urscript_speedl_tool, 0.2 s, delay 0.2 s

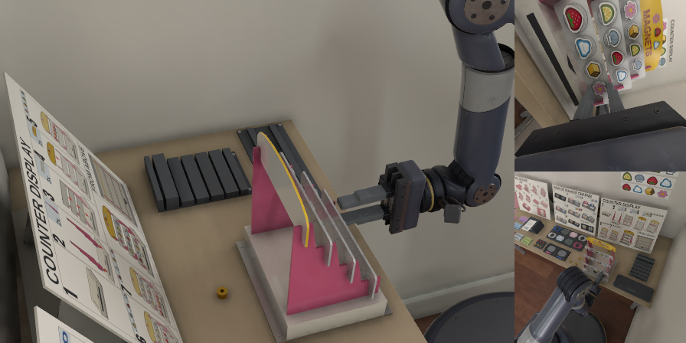R 155 723 763, -95 5 -31, -4 -100 -1, 26. Base. Camera 788, 2 65 76, 100 -3 0

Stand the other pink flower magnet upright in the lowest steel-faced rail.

speedl(in_tool([-0.002, 0.064, -0.122, 0.17, 0.00, 0.00]), a=5)
rq_move(115)
set_base([0.000, 0.000, 0.00])
